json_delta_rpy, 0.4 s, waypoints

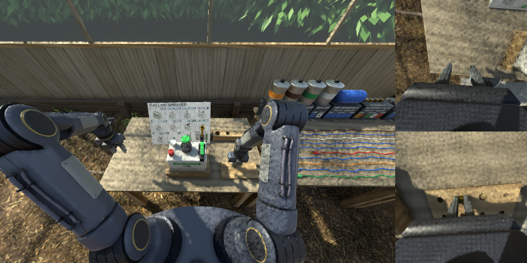R 444 -234 26, 1 0 -100, -1 -100 0, 12. L 441 420 195, 0 0 -100, 0 -100 0, 44. Base. Head 0 49. Camera 51 1 798, 66 0 -75, 0 -100 0

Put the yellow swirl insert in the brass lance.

{"right": {"position": {"x": 17.4, "y": 63.1, "z": 136.5}, "rotation": {"roll": -0.2, "pitch": 0.0, "yaw": -0.1}, "grip": 0.08}, "left": {"position": {"x": 0.0, "y": 0.1, "z": 0.0}}, "base": {"forward": 0.0, "left": 0.2, "turn_left": 0.0}}
